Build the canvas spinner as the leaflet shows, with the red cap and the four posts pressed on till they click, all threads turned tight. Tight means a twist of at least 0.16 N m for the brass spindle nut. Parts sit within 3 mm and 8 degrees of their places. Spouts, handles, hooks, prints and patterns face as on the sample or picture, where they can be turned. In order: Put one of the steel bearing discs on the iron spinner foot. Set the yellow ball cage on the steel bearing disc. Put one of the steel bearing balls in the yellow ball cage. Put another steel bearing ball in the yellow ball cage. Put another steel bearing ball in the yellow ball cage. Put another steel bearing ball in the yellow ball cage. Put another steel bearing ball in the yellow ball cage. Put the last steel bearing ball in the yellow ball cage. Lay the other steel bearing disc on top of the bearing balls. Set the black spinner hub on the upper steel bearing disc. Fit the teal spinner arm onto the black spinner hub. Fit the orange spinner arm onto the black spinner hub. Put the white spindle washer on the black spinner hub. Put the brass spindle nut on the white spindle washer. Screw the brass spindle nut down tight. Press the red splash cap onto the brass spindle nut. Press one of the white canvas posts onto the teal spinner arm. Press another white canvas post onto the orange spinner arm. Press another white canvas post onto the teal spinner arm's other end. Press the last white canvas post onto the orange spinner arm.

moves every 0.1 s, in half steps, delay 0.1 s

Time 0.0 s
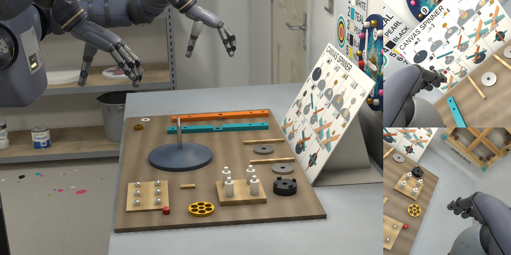C521 R448598572500600500600500495096t515488623i521606624m504606625r487607622l472604602e348563548 L503612680500600500400500505096t515512623i521394624m504394625r487393622l472396602e451594752

hold
B500500497
B500500488
B500500476
R498500498 B500500464
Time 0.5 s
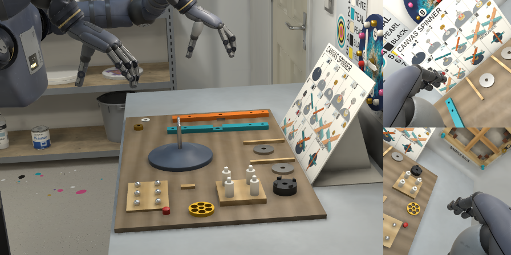C521 R446598570500600500600500493096t515488623i521606624m504606625r487607622l472604602e347563548 L503612677500600500400500507096t515512623i521394624m504394625r487393622l472396602e452594750

L497498494 B500500454
R496500496 B500500445
B500500437
L500500500 B500500431
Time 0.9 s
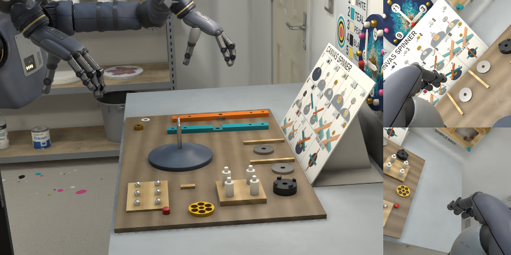C521 R428598557500600500598500478096t515488623i521606624m504606625r487607622l472604602e329564549 L501612654500600500402500521096t515512623i521394624m504394625r487393622l472396602e460594736

B500500427
L498500498 B500500424
B500500422
R498500500 B500500423
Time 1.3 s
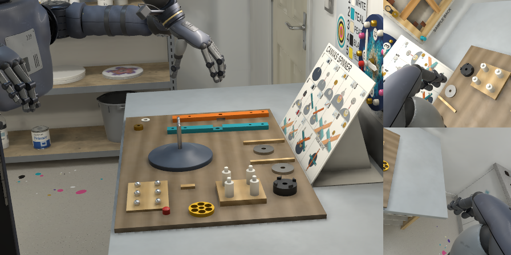C521 R398598543500600500590500457096t515488623i521606624m504606625r487607622l472604602e301564557 L491612621500600500410500543096t515512623i521394624m504394625r487393622l472396602e470594710

B500500426
B500500430
B500500436
B500500444
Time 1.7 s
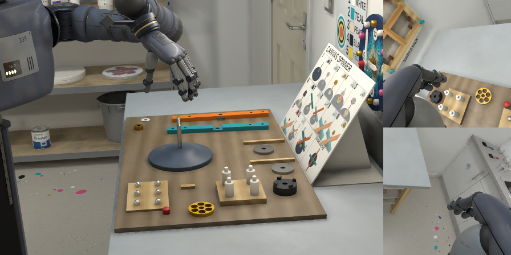C521 R366598535500600500579500438096t515488623i521606624m504606625r487607622l472604602e274564572 L474612591500600500421500562096t515512623i521394624m504394625r487393622l472396602e474594682

R502498502 L502500502 B500500453
B500500463
L504500504 B500500474
R504500500 B500500486
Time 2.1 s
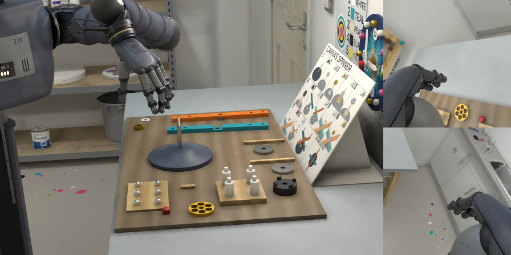C521 R347598534500600500570500428096t515488623i521606624m504606625r487607622l472604602e259564584 L461612575500600500430500572096t515512623i521394624m504394625r487393622l472396602e473594664

R506500501 L504500504 B503500496
R504500502 B515500500
B531500500
B544500500
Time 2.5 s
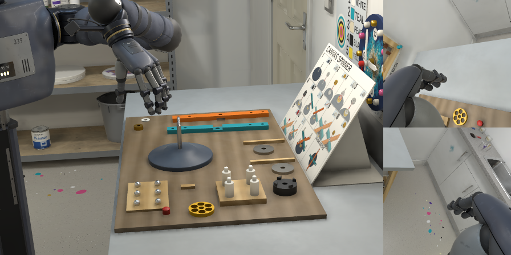C521 R347597533501600500569499427096t515488623i521606624m504606625r487607622l472604602e259564584 L462611572500600499431501573096t515512623i521394624m504394625r487393622l472396602e474594659

B549500500
B545500500
B534500500
B518500500
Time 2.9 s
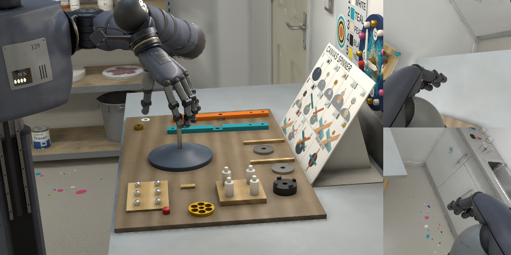C521 R363599516500600501569501427096t515488623i521606624m504606625r487607622l472604602e272564570 L478613555499600501431499573096t515512623i521394624m504394625r487393622l472396602e487594645

B504500504
B498500512
B499500523
R506500497 B500500533
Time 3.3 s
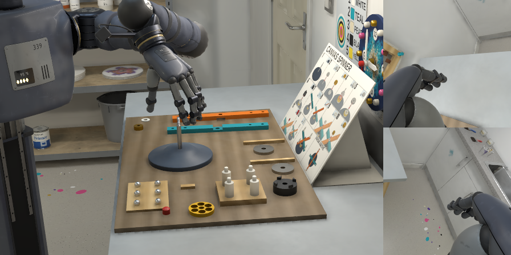C521 R366597516500600500570500429096t515488623i521606624m504606625r487607622l472604602e276563565 L480611558500600500430500571096t515512623i521394624m504394625r487393622l472396602e491594644

R512502495 L510506497 B500500543
B500500552
B500500560
R499498506 L499496506 B500500567
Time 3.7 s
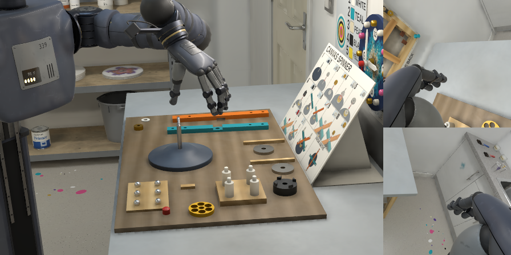C521 R387598516500600500579500439096t515488623i521606624m504606625r487607622l472604602e289563555 L494612574500600500420500561096t515512623i521394624m504394625r487393622l472396602e492594659

B500500572
B500500576
B500500578
B500500579
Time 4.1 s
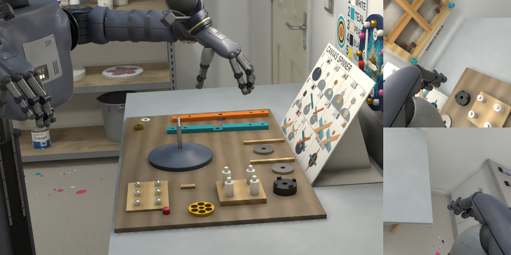C521 R419598524500600500591500458096t515488623i521606624m504606625r487607622l472604602e314563540 L510612604500600500409500542096t515512623i521394624m504394625r487393622l472396602e490594686

R498498502 B500500579
L498498502 B500500577
B500500574
B500500569
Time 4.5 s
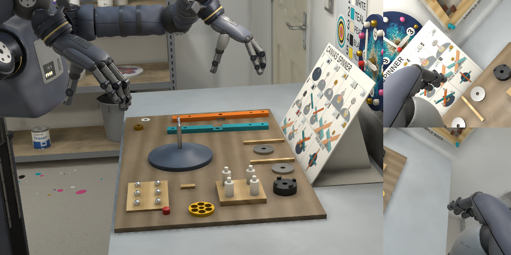C521 R450598540500600500598500481096t515488623i521606624m504606625r487607622l472604602e344563531 L520612639500600500402500519096t515512623i521394624m504394625r487393622l472396602e480594714

B500500563
B500500555
L498500498 B500500547
R498500498 B500500538
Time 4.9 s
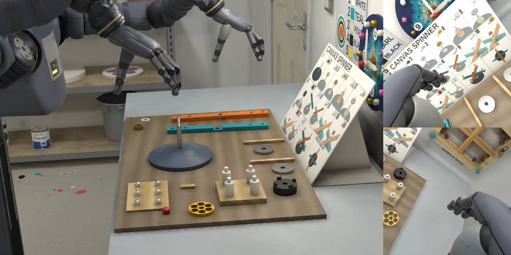C521 R470598557500600500600500499096t515488623i521606624m504606625r487607622l472604602e370563528 L521612668500600500400500501096t515512623i521394624m504394625r487393622l472396602e468594735

B500500528
L500498496 B500500517
R498498496
hold
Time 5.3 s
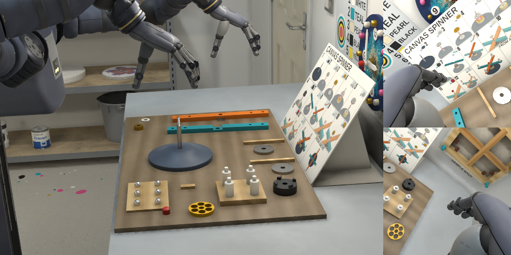C521 R478598565500600500600500507096t515488623i521606624m504606625r487607622l472604602e382563529 L520612679500600500400500493096t515512623i521394624m504394625r487393622l472396602e461594743

L500500498
hold
hold
hold
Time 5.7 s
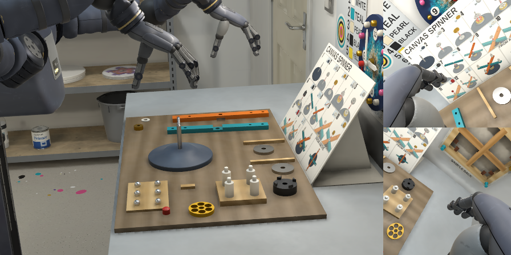C521 R477598564500600500600500506096t515488623i521606624m504606625r487607622l472604602e381563529 L520612678500600500400500493096t515512623i521394624m504394625r487393622l472396602e461594743

hold
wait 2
R504502498502500500500
R508506495506502499500
R513510493510502499500e509528489
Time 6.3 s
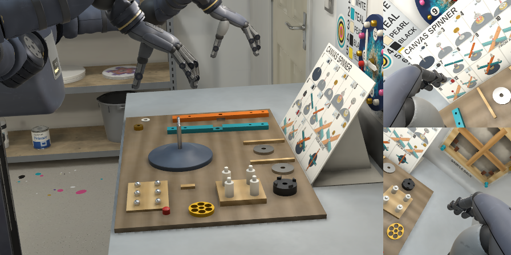C521 R478598564500600501600500506096t515488623i521606624m504606625r487607622l472604602e381564529 L520612678500600500400500493096t515512623i521394624m504394625r487393622l472396602e461594743

R519516490514502497500e515540486
R527522489516502496500e520550484
R533528493520502498500e529554485
R540536498522502500500e537560486
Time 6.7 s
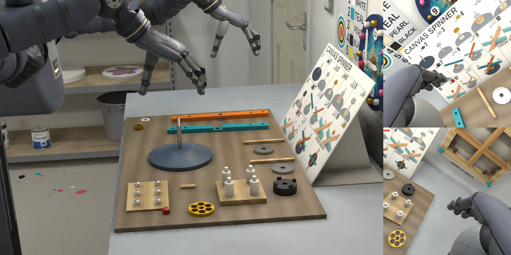C521 R482601563502599510600498505096t515488623i521606624m504606625r487607622l472604602e384572526 L520612678500600500400500493096t515512623i521394624m504394625r487393622l472396602e461594743

R549542505522500500500e543566487
R556548514524498500500e553572490
R563554526524496500500
R569556541522494502500
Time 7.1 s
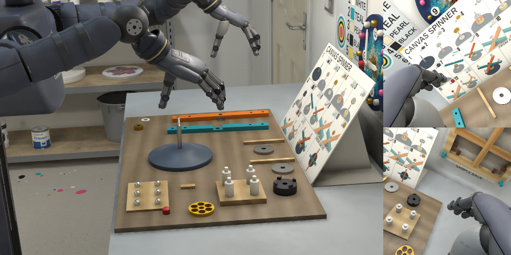C521 R492610564502596528600497504096t515488623i521606624m504606625r487607622l472604602e394586524 L520612678500600500400500493096t515512623i521394624m504394625r487393622l472396602e461594743

R572560557521492504500e584566513
R576558577516488502500e591556525
R576552595512486503500e598544534
R574550609508484503500e603540546
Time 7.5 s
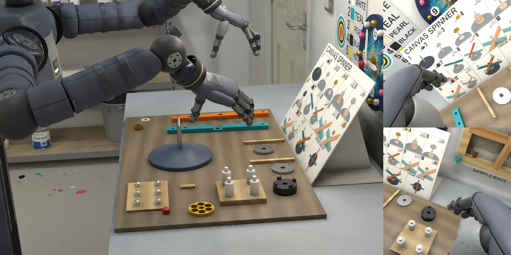C521 R508622577497591542599498511096t515488623i521606624m504606625r487607622l472604602e412601527 L520612678500600500400500493096t515512623i521394624m504394625r487393622l472396602e461594743

R571542619504482502500e606526555
R564536630500480502500e603516564
R556528635494478501500e600500570
R548522636490478497500e594490577
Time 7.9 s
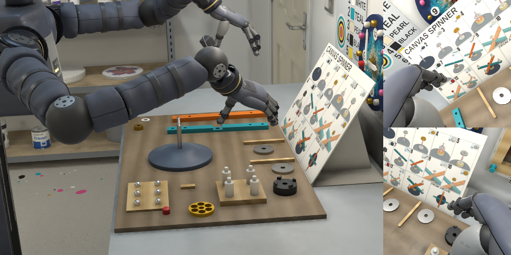C521 R523632603488589545597500525096t515488623i521606624m504606625r487607622l472604602e435607539 L520612678500600500400500493096t515512623i521394624m504394625r487393622l472396602e461594743

R540514631485480493500e585482580
R533508623483480492500e575474581
R526504614481482492500e565466580
R523500602479484490500e554460577
